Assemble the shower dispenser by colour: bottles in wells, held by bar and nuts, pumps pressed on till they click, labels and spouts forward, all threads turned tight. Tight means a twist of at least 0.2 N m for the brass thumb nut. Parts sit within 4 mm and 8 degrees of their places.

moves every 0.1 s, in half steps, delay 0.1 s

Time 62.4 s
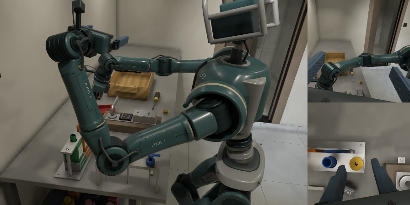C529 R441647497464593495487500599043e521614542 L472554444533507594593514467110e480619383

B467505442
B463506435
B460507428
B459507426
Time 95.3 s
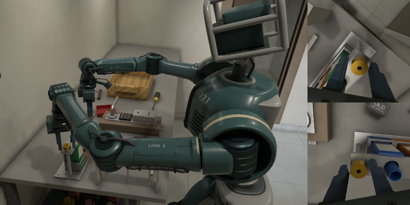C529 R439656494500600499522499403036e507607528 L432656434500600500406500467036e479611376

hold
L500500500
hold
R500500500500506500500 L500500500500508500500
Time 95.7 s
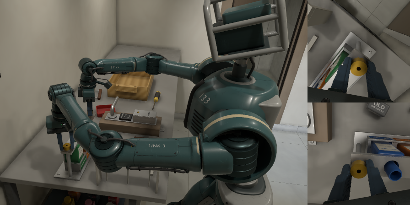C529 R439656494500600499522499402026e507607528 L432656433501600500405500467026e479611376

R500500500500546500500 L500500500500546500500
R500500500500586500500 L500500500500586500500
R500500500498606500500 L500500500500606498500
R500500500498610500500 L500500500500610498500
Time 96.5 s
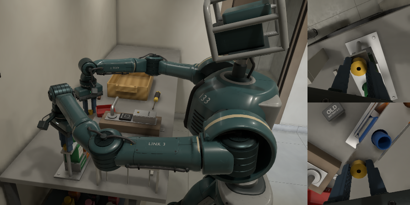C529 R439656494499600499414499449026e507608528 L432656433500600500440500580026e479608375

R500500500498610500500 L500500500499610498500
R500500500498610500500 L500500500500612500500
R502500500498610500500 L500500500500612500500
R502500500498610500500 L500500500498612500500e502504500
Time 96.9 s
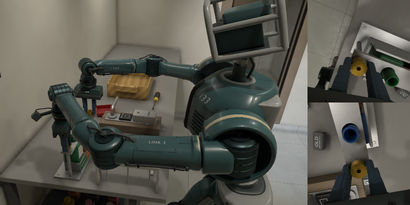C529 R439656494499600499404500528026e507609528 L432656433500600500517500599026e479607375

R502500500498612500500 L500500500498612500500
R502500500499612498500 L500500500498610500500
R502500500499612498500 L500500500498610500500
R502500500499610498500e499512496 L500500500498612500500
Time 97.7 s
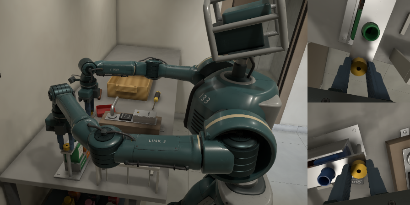C529 R439656494499600500535500594026e506613527 L432656433500600500597500475026e479605375

R502502499498612500500 L498500500500612500500
R502502499498612500500 L498500500500610498500
R502502499496610499500 L498500500499610498500
R502502499496608499500 L498500500498610500500
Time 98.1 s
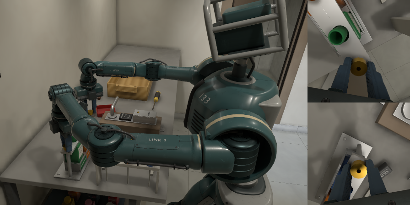C529 R439656494499600500593501537026e506614526 L432656433501600500547500412026e479605375

R502502499498610500500 L498500500500610500500
R502502499499610498500 L498500500500610500500
R502502499499610498500 L498500500498612500500
R502502499498602500500 L498500500498604500500
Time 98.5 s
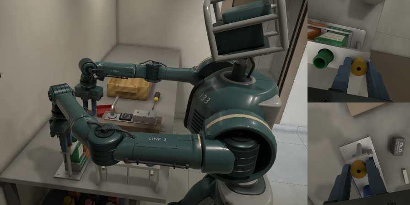C529 R439656494499600500591501458026e506616525 L432656433500600500467500405026e478604375

R502502499498566500500 L498500500500564500500
L498500500500522500500
hold
hold
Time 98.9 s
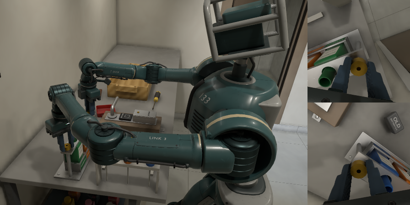C529 R439656494499600500568500426026e507617525 L432656433501600500434500425026e478603375

R500502500499500498510 L498500500500500500510
hold
R500500500
hold
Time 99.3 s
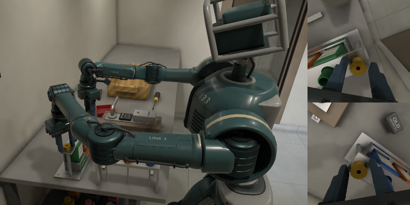C529 R439657494500600499567499426036e506617525 L432656433500600500433500425036e478603375

R500498500500492502500 L502500500500492500500
R500500500500454500500 L502500500500454500500
R500500500502412500500 L500500500500412500500
R500500500502392500500 L500500500500392500500
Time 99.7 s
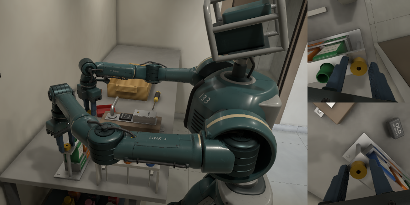C529 R439656494500600499588500452036e506616525 L432656433501600500461500408036e478603375

R500500500502390500500 L500500500500390500500
R500500500500390500500 L500500500500390500500
R500500500500390500500 L500500500500390500500e502512500
R500500500502390500500 L500500500500390500500
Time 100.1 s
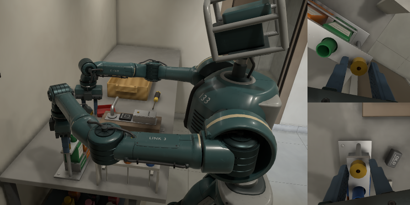C529 R439656494500600500595500532036e506614526 L432656433501600500541499409036e479605375

R500500500502390500500 L500502500500388500500
R500500500502390500500 L500502500500390502500
R498500500500388500500 L500500500500390502500
R500500500500390500500 L500498500500390500500
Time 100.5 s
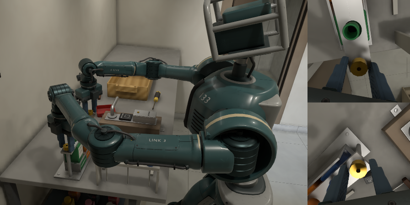C529 R439656494499600501550500587036e507612527 L432657433501600500591499459036e479606375

R500500502502392500500 L500500500500390500500
R500500500502390500500 L500500502500388500500
R500500500502388500500 L500500502501390502500
R500500500502390500500 L500500500500392502500
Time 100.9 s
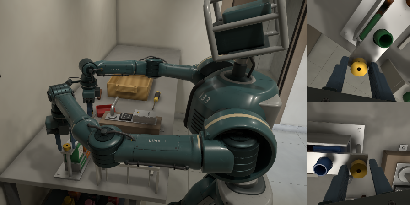C529 R439656494499600501471499596036e507611527 L432656434501600500592499539036e479606376

R500500500500390500500 L500500500500390500500
R500500500500390500500 L500500500500390500500
R500500500502390500500 L500500500500390500500
R499498498502390500500 L500500500500390500500
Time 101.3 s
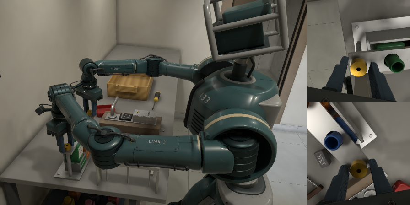C529 R439657494498600500406498535036e507609528 L432656434501600500525500597036e479607375

R498498500500388500500 L500500500500388500500
R500500500500390500500 L500502500500390500500
R502502500502390500500 L500500500500390502500
R500500500502390500500 L502500500500390502500
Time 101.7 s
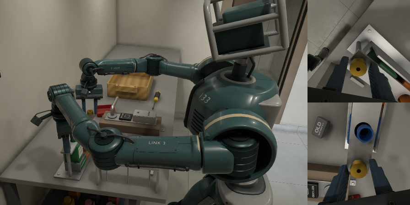C529 R439657494498600499411498454036e507608529 L432656434500600500445500584036e479608376

R500500500502390500500 L500500500500390500500
R500500500502390500500 L500500500500390500500
R500500500502388500500 L500500500500388500500
R500498500502390500500 L500500500500388500500e503514503
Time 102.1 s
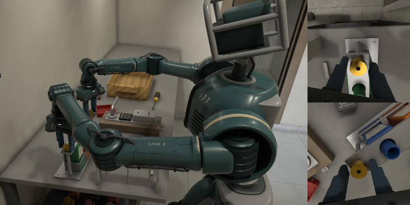C529 R439657494498600499464498407036e507607529 L432656434500600500404500527036e479609376

R500500500502398500500 L500500500500398500500
R500500500500436498500 L500500500500436500500
R500500500500476498500
hold
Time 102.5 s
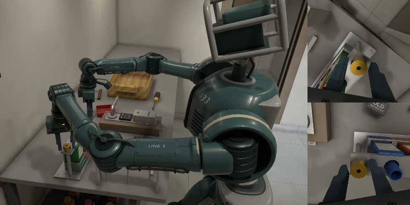C529 R439656494500600499522499403036e507606528 L432656433500600500405500468036e479611377

hold
R500500500500502500465 L500500500500500500465
hold
hold
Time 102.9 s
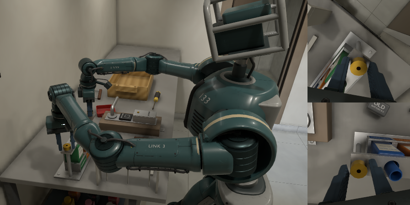C529 R439656494500600499522499402031e507606528 L432656433500600500405500468028e479611377

L500500500
R500500500500506500500 L500500500500508500500
R500500500500544500500 L500500500500546500500
R500500500500588500500 L500500500500586500500
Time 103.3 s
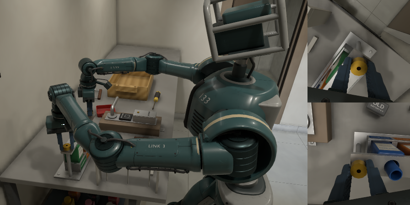C529 R439656494499600499509499400026e507607528 L432656434501600500402500482026e479611376

R500500500500608500500 L500500500500606500500
R500500500498608500500 L500500500500610500500
R500502500498610500500 L500500500500610500500
R500502500498610500500 L498500500500610500500
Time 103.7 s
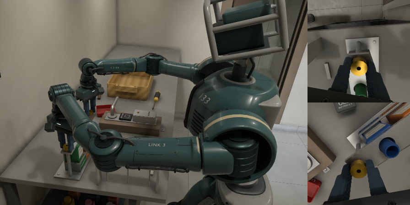C529 R439656494499600500434499425026e507607528 L432656434500600500418500558026e479609376

R500502500498612500500 L498500500500612500500
R500502500498612500500 L498500500498612500500
R502502500498610500500 L498500500498610500500
R502502500498610500500 L498500500498610500500
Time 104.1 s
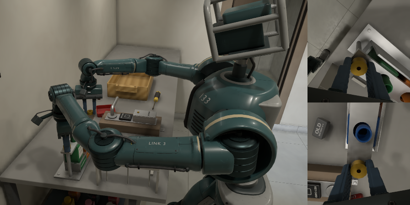C529 R439656494499600500401499487026e506608528 L432656433500600500477500597026e479608375

R502502500499610498500 L498500500498610500500
R502502500499612498500 L498500500498610500500
R502502500499610498500 L498500500498608500500
R502502500499610498500 L498500501500610500500
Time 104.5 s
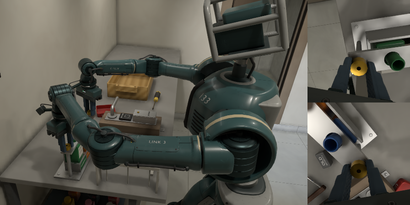C529 R439656494500600500431500572026e506610527 L432657433501600500564500577026e479606375

R502502500499610498500 L498500501500610500500
R502502500499610498500 L498500501500610500500
R502502500499610498500e501516496 L498500501500610500500
R502502500499612498500 L500500502498612500500
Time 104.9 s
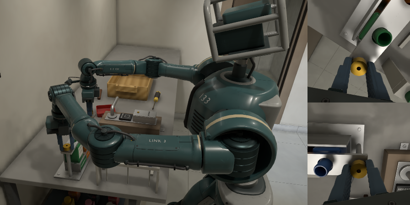C529 R439656494500600500505500600026e506612527 L432657433500600500600500506026e479605375

R502502499498610500500 L500500502498610500500
R502502499498610500500 L500500502500610500500
R502502499498610500500 L500500502500610498500
R502502499498610500500 L500500502499610498500e503504503
